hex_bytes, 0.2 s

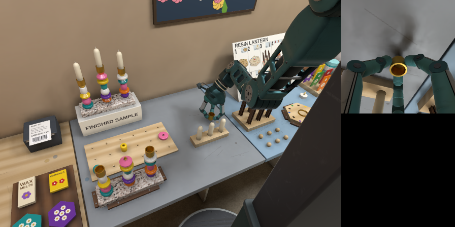R 212 695 747, 1 100 0, 97 -1 26, 27, tips 0 -21 153, 19 11 153, -20 11 153. Base. Camera 730, 2 68 73, 100 -3 0

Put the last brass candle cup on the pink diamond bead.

79274D6E280080079CEA48008008007EF7F77F980F7F57F8800800800
